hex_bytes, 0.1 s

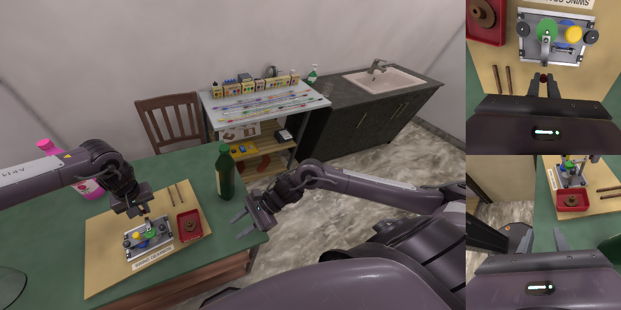R 14 577 216, -71 64 -30, -39 0 92, 40. L -310 593 282, 0 100 1, -88 1 -48, 14. Base. Camera 668, 0 73 68, 100 0 0

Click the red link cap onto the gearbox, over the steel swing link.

800800800800800800A2E87D7FA76A800800800EF9800800800
